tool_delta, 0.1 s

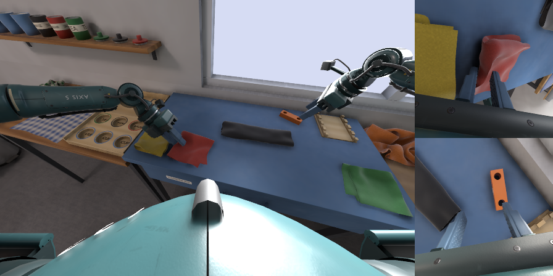R 371 321 413, -24 92 31, 66 -7 75, 60. L -100 383 312, 57 80 -17, 78 -60 -20, 22. Base. Head 0 49. Camera 1211, 0 75 66, 100 0 0

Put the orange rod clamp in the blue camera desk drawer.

R496511507501501500500 L500501500 B500500500
